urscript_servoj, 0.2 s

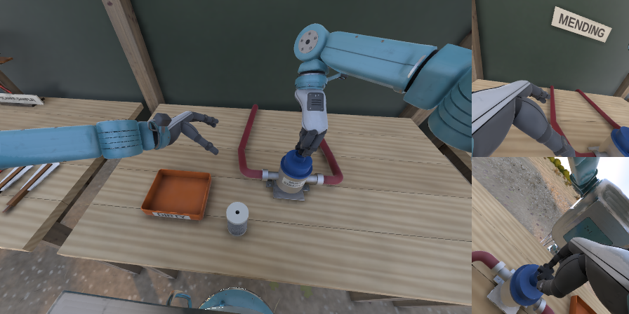R joints 106 13 -101 58 128 -114 -135, 485 -131 198, -1 1 -100, -100 -4 1, 16, tips 16 25 124, 15 68 125, 6 43 66. L joints 88 62 -95 127 25 -34 129, 508 109 192, 16 -80 -57, -98 -20 0, 96, tips 15 12 123, 21 -106 124, 4 -106 125. Torso joints 291. Base. Camera 152 9 522, 65 7 -76, 11 -99 0
servoj([1.8490, 0.2335, -1.7693, 1.0066, 2.2292, -1.9843, -2.3520]) # right
rq_move(213) # right
set_thumb([0.016, 0.025, 0.124]) # right
set_index([0.015, 0.068, 0.125]) # right
set_middle([0.006, 0.043, 0.066]) # right
servoj([1.5318, 1.0782, -1.6560, 2.2100, 0.4394, -0.5950, 2.2507]) # left
rq_move(0) # left
set_thumb([0.015, 0.012, 0.123]) # left
set_index([0.021, -0.106, 0.124]) # left
set_middle([0.004, -0.106, 0.125]) # left
set_torso([0.291])
set_base([0.000, 0.000, 0.0000])

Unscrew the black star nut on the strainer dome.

servoj([1.8663, 0.2085, -1.8014, 1.0117, 2.2010, -2.0080, -2.4577]) # right
rq_move(250) # right
set_thumb([0.015, 0.030, 0.123]) # right
set_index([0.016, 0.063, 0.124]) # right
set_middle([0.006, 0.044, 0.064]) # right
set_base([0.000, 0.000, 0.0001])
